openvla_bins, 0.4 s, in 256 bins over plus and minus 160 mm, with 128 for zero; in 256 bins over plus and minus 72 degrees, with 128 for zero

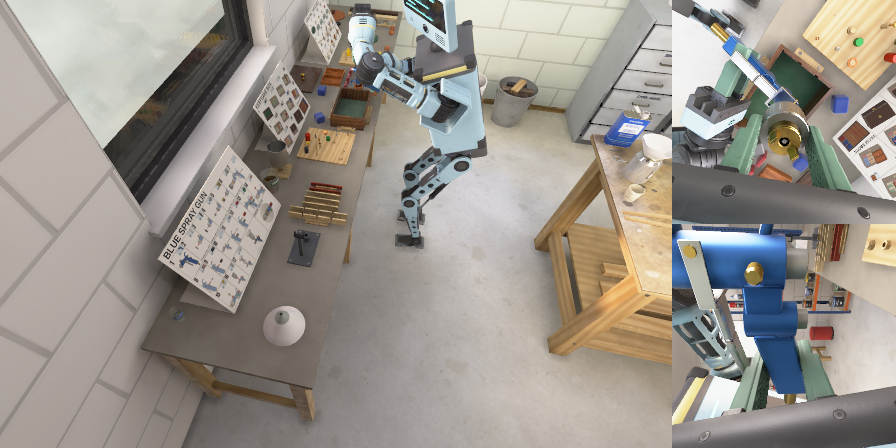R 187 -684 1826, -10 84 -54, -24 51 83, 28. L 112 -786 1746, 0 60 80, -98 15 -12, 44. Base. Camera 2079, 1 -61 -79

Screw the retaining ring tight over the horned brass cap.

128 128 128 128 128 128 1 128 128 128 129 129 129 124 128 128 128
